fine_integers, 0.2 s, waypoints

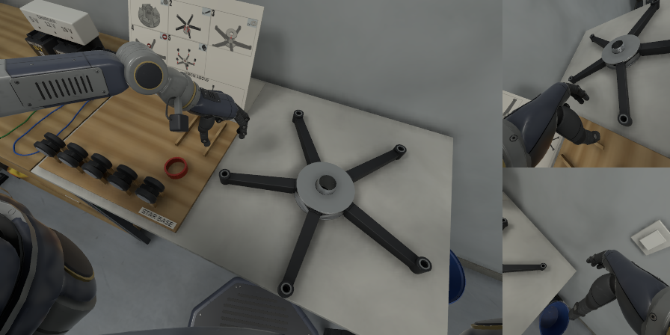R 463 -427 314, 0 0 -100, 100 0 0, 96, tips 15 -12 123, 21 106 124, 4 106 125, -13 107 122, -28 104 102. L 458 133 112, 0 0 -100, -51 86 0, 68, tips 15 -5 125, 24 -88 125, 7 -89 125, -10 -40 66, -21 -39 60. Base. Head 9 58. Camera 102 10 572, 52 8 -85, 16 -99 0
46280,-42732,31379,22195,22214,-43,9600,1495,-1204,12306,2110,10565,12424,396,10633,12532,-1253,10669,12162,-2814,10436,10222,45842,13282,11222,8280,-30278,-53,6822,1472,-521,12470,2392,-8820,12546,667,-8865,12519,-957,-3983,6597,-2140,-3875,5959,0,0,0,1579,10123

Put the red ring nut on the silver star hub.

46282,-42707,31426,22186,22209,-54,9600,1492,-1200,12307,2112,10562,12425,393,10631,12533,-1256,10666,12164,-2816,10434,10224,43630,18953,10634,11204,-29339,-198,6843,1478,-512,12469,2389,-8839,12545,664,-8883,12521,-960,-3974,6597,-2141,-3920,5936,-2,-4,3,1581,10122
